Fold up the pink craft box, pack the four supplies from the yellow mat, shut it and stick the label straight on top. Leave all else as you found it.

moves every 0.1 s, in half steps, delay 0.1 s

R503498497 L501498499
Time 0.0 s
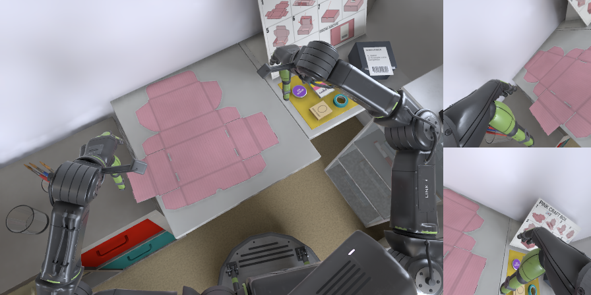C567 R537669373500600500479500598096t515488623i521606624m504606625r487607622l472604602e607655326 L436668312500600500520500402096t515512623i521394624m504394625r487393622l472396602e419668233

R503494497 L501494499
R503484500e497486500 L503484497e500488500
R503472500e500474500 L504470499e500472500
R503460497e500462500 L504460499e500462500
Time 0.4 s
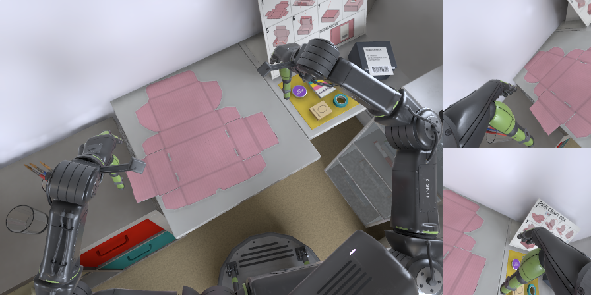C567 R537665373500600500479500598096t515488623i521606624m504606625r487607622l472604602e607652326 L436665312501600500520500402096t515512623i521394624m504394625r487393622l472396602e419665233

R503452497e497456500 L504452499e500458503
R501446499e496452499 L501446499e501454504
R503448500e496454499 L501448499e501454501
R503458500e500460500 L503456497e501460499
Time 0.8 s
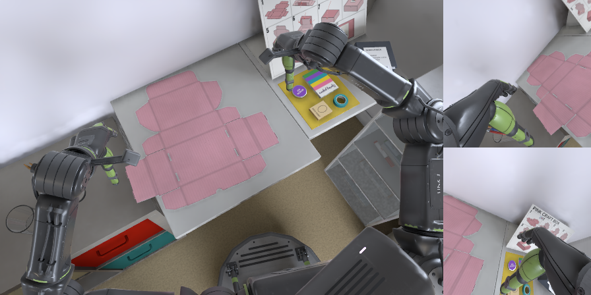C567 R537655373500600500479500598096t515488623i521606624m504606625r487607622l472604602e607642326 L436654312501600500520500402096t515512623i521394624m504394625r487393622l472396602e419655234

R503460497e500460500 L503460497e499462499
R503456497e500458500 L501456499e500460500
R503456497e497458500 L503454500e500458500
R501458499e497460500 L504456499e500460500
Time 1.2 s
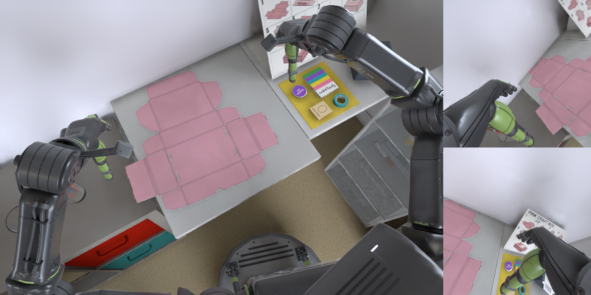C567 R537647373500600500479500598096t515488623i521606624m504606625r487607622l472604602e607635326 L436646312501600500520500402096t515512623i521394624m504394625r487393622l472396602e419648234

R501460499e499462501 L503460497e499462499
R503456497e500458500 L503456497e499458499
R503456497e500456500 L501454499e500456497
R504456499e500458500 L504454499e500458500
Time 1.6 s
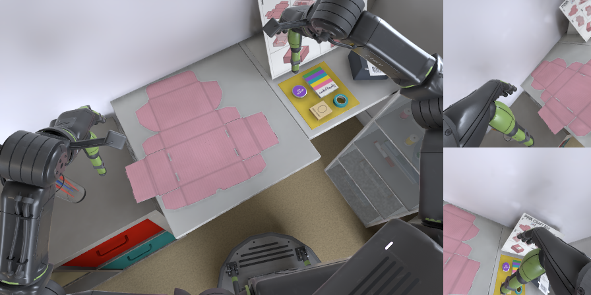C567 R536637373500600500479500598096t515488623i521606624m504606625r487607622l472604602e607623326 L436636312501600500520500402096t515512623i521394624m504394625r487393622l472396602e419637234

R504460499e500462500 L503460497e500462497
R504470499e501468501 L503472497e498468493
R503484497e500482503 L503484497e499480496
hold
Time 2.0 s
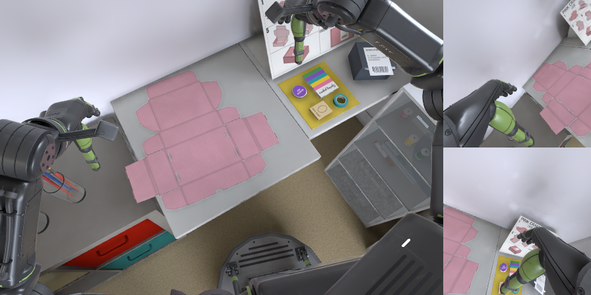C567 R537630373500600500479500598096t515488623i521606624m504606625r487607622l472604602e607617326 L436630311501600500520500402096t515512623i521394624m504394625r487393622l472396602e419630233

hold
hold
hold
hold
B497500505
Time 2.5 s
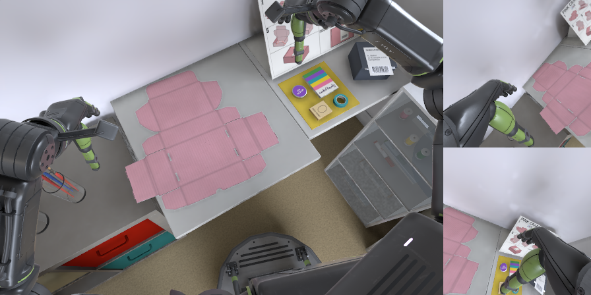C567 R537631373500600500479500598096t515488623i521606624m504606625r487607622l472604602e607617326 L436630311501600500520500402096t515512623i521394624m504394625r487393622l472396602e419630233

B488500519
B477499536
B468498551
B462498560
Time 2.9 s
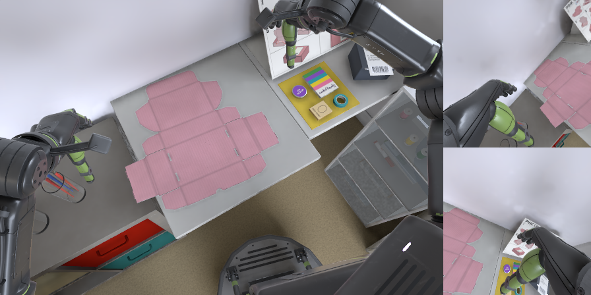C567 R530631368500600499474501596096t515488623i521606624m504606625r487607622l472604602e603617325 L433631302501600500526499403096t515512623i521394624m504394625r487393622l472396602e420630220

B460498563
R504500504 L504498504 B462498560
B468499551
B478499537
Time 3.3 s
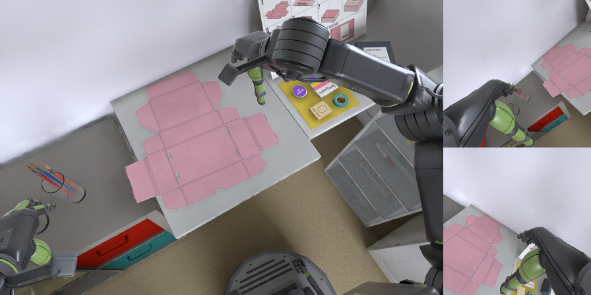C567 R510630343500600501456499590096t515488623i521606624m504606625r487607622l472604602e590617316 L427630259500600501543501410096t515512623i521394624m504394625r487393622l472396602e429630180

B489499519
hold
hold
hold
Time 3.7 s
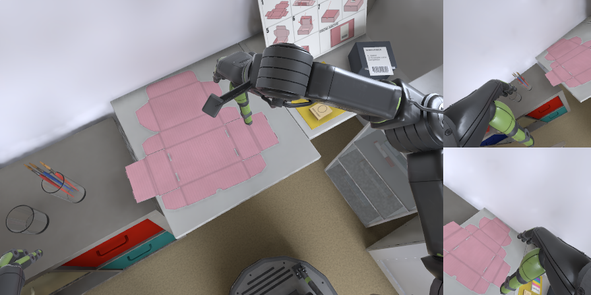C567 R504630335500600500450500587096t515488623i521606624m504606625r487607622l472604602e585617313 L427630245500600501549501413096t515512623i521394624m504394625r487393622l472396602e434630166

hold
hold
hold
hold
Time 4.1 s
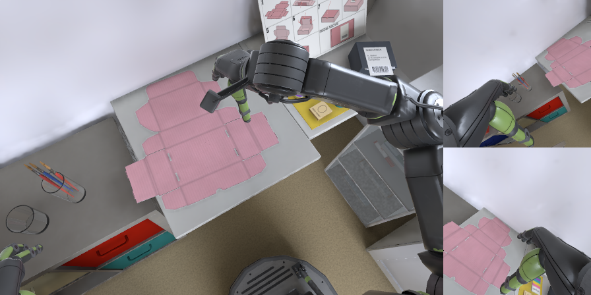C567 R503631335500600500450500587096t515488623i521606624m504606625r487607622l472604602e585617313 L426630246501600501549500413096t515512623i521394624m504394625r487393622l472396602e434630165

hold
hold
hold
hold
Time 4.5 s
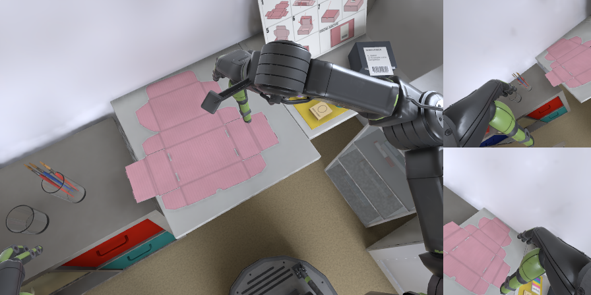C567 R503631335500600500450500587096t515488623i521606624m504606625r487607622l472604602e585617312 L427630246500600500549500413096t515512623i521394624m504394625r487393622l472396602e434630165

R500498494497500503500
R496502490493500507500
R490508487489500509500e501506501
R484512482483500512500e501504501
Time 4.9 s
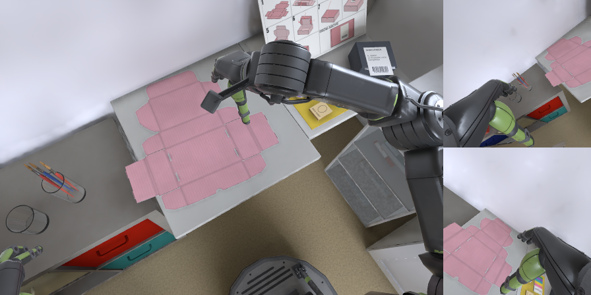C567 R502631334498600498450501586096t515488623i521606624m504606625r487607622l472604602e585618313 L427630245500600501549500413096t515512623i521394624m504394625r487393622l472396602e434630165

R480512475479502516500e500508503
R475514468473502519500e503508503
R471514464468502522500e501512504
R468512458461504523500e501516504
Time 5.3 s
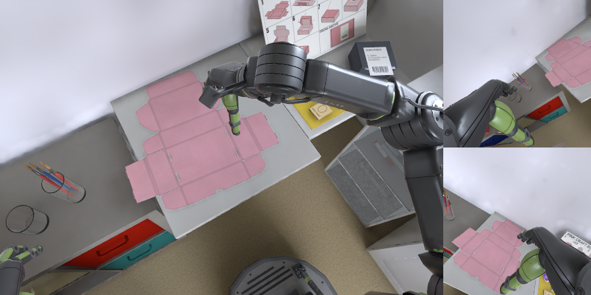C567 R497634328487597482450509586096t515488623i521606624m504606625r487607622l472604602e586619313 L427630246500600501549500413096t515512623i521394624m504394625r487393622l472396602e434630165

R467510451452508526500e503518506
R465504447448510528500e504518507
R465496447443512528500e504520507
R465488447433516527500e506520506
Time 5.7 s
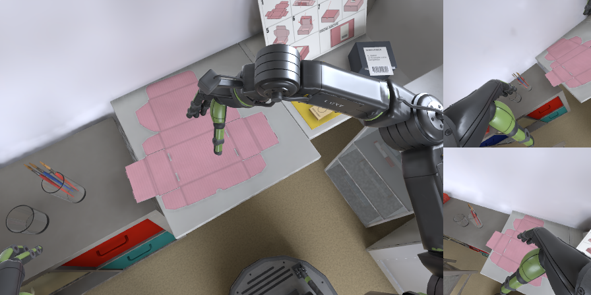C567 R487636315465578448451532581096t515488623i521606624m504606625r487607622l472604602e587623315 L427630246500600501549500413096t515512623i521394624m504394625r487393622l472396602e434630165

R467478448425518525500e506522506
R469468454420522523500e504528507
R474460464413524521500e506528508
R476454476406526517500e511526505
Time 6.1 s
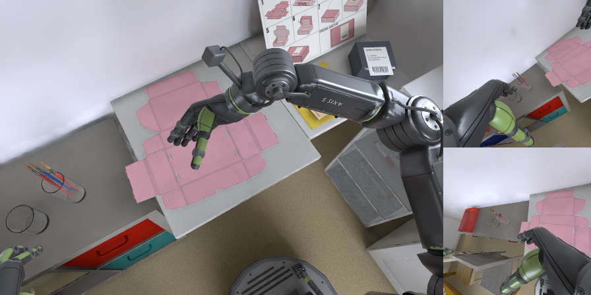C567 R479630304447538424453562563096t515488623i521606624m504606625r487607622l472604602e588627316 L427630246500600501549500413096t515512623i521394624m504394625r487393622l472396602e434630165

R479448493398526513500e506526506
R483444509391526509500e506530506
R486442526387526508500e506528506
R489444543384526505500e507528504
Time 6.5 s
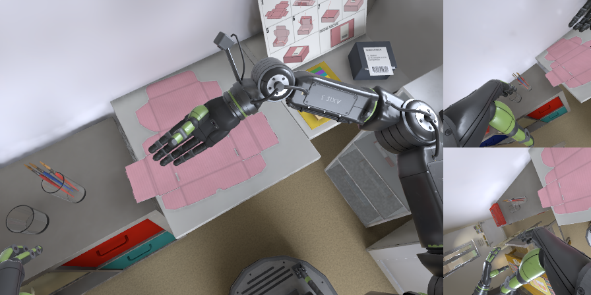C567 R472615303430465438453588504096t515488623i521606624m504606625r487607622l472604602e590634318 L427630246500600501549500413096t515512623i521394624m504394625r487393622l472396602e434630165

R494442555380524504500e509526503
R497444564377522504500e503520503
R501450571374518504500e501514501
R506460572371514504500e501510501
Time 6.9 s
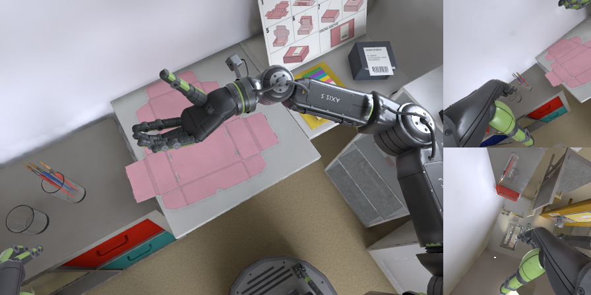C567 R470601319425434502447559439096t515488623i521606624m504606625r487607622l472604602e592638318 L427630246500600501549500413096t515512623i521394624m504394625r487393622l472396602e434630165

R507486571371512501500e503512500
R508504566373510499500
R505536561371510495500
R502556549374512492500
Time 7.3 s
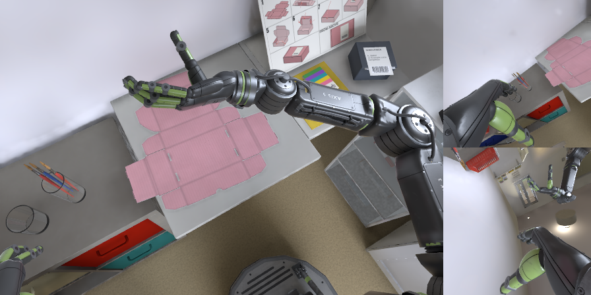C567 R470602337427470561440485421096t515488623i521606624m504606625r487607622l472604602e593640319 L427630246500600501549500413096t515512623i521394624m504394625r487393622l472396602e434630166

R496582538384516485500
R495598528398522479500
R500604520412528473500
R509606517422532472500e479486496
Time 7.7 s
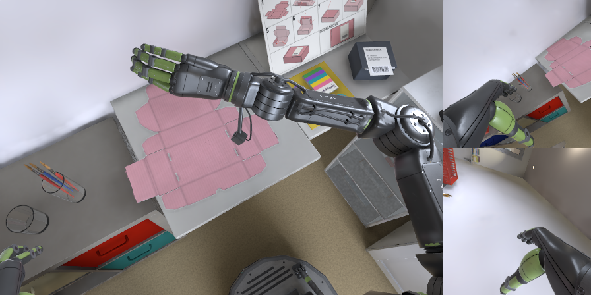C567 R470620345435530570429444458096t515488623i521606624m504606625r487607622l472604602e591640318 L427630246500600501549500413096t515512623i521394624m504394625r487393622l472396602e434630166

R523600517432538473500e482480496
R540592516439542474500e490480496
R553588517440544476500e494490497
R564570517444548480500e499490499
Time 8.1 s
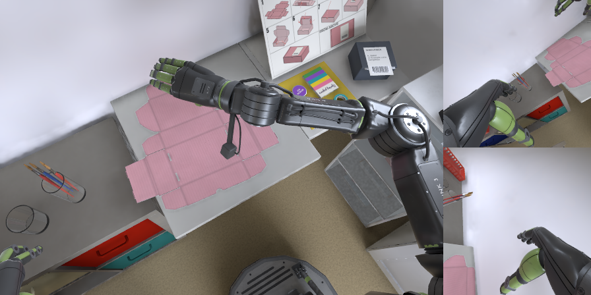C567 R475645348464576554413451511096t515488623i521606624m504606625r487607622l472604602e588637317 L426630246500600500549500413096t515512623i521394624m504394625r487393622l472396602e434630165

R571562516449550484500e506488500
R574556513453548485500e504494501
R571544507457546487500e504496501
R568538504463544489500e510496501
